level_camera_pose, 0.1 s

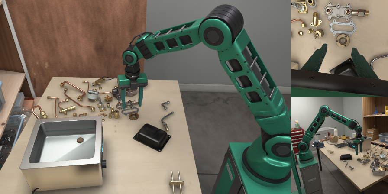R -37 739 881, -1 100 0, 97 1 26, 69. Camera 830, 3 62 79, 100 -4 0
R491685470499600500597501526069

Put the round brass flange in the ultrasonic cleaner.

R493693473499600500596501527069
